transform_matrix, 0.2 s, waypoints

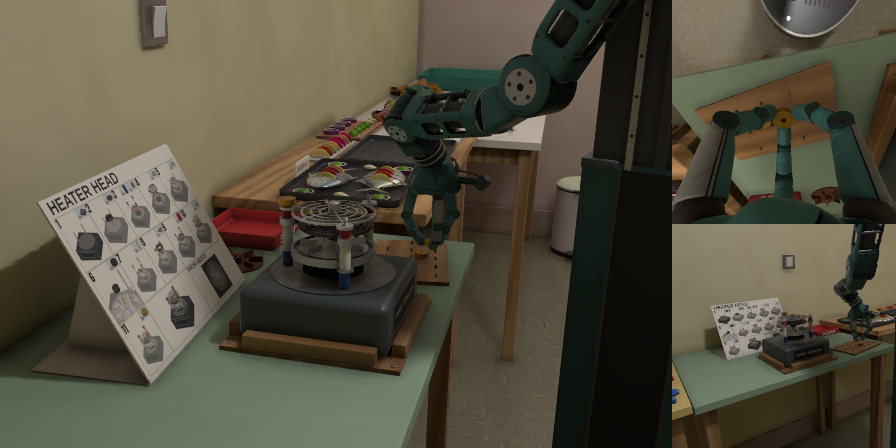R -85 -380 61, 0 0 -100, 91 -41 0, 20, tips 0 -18 152, 16 9 152, -16 9 152. Base. Camera 1165 191 517, -81 -51 -30, -53 85 1
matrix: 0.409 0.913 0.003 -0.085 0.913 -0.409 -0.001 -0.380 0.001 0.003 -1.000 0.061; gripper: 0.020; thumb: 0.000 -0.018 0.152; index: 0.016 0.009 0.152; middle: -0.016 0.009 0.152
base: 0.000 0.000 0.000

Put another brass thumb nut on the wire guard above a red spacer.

matrix: 0.408 0.913 0.004 -0.085 0.913 -0.409 0.001 -0.380 0.003 0.003 -1.000 0.100; gripper: 0.005; thumb: 0.000 -0.008 0.147; index: 0.004 0.002 0.146; middle: -0.003 0.002 0.145
